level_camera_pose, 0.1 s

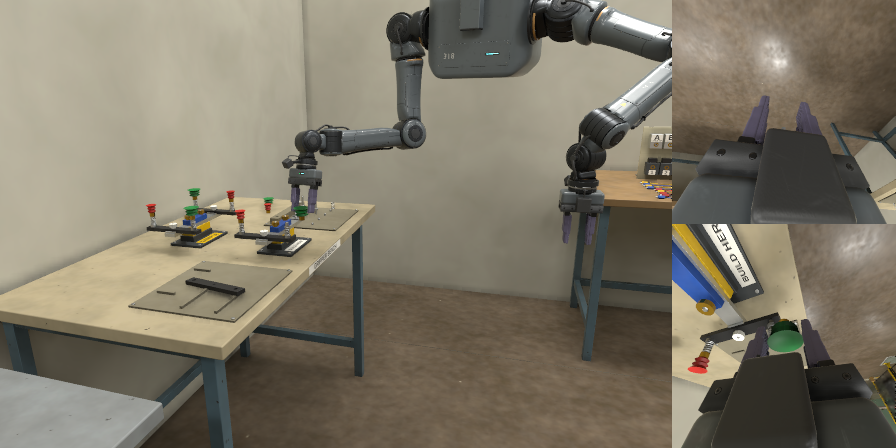R -114 387 1520, -11 97 -24, 90 -1 -45, 48. L 602 406 1215, 0 100 0, -96 0 29, 41. Base. Camera 544, -1 28 96, 100 3 0
R471597630489597476590499455048 L650602554500600500404500529041 B500500500

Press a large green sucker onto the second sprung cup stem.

R464592626489597476590499455036
